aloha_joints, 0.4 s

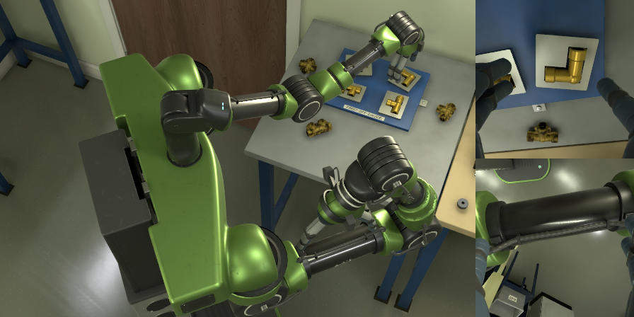R joints -3 76 130 -2 114 2, 271 -206 1359, 0 0 -100, 100 0 0, 126, tips 0 -75 146, 12 74 147, -12 74 147. L joints 12 53 55 -11 -71 -161, 792 385 962, 0 -4 -100, 87 50 -2, 83, tips 0 51 146, 12 -49 147, -12 -49 147. Torso joints 569. Base. Camera -28 -664 2531, 13 50 -85, 94 -33 -5
[0.208, 0.933, 0.959, -0.183, -1.233, -2.814, 0.66, 0.000, 0.051, 0.146, 0.012, -0.049, 0.147, -0.012, -0.049, 0.147, -0.056, 1.334, 2.264, -0.039, 1.988, 0.027, 1.00, 0.000, -0.075, 0.146, 0.012, 0.074, 0.147, -0.012, 0.074, 0.147, 0.569, 0.000, 0.000, 0.000]

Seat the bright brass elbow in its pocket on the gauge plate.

[0.277, 0.848, 1.317, -0.131, -1.496, -2.921, 0.67, 0.000, 0.051, 0.146, 0.012, -0.050, 0.147, -0.012, -0.050, 0.147, -0.055, 1.332, 2.263, -0.039, 1.991, 0.026, 1.00, 0.000, -0.075, 0.146, 0.012, 0.074, 0.147, -0.012, 0.074, 0.147, 0.569, 0.000, 0.000, -0.001]
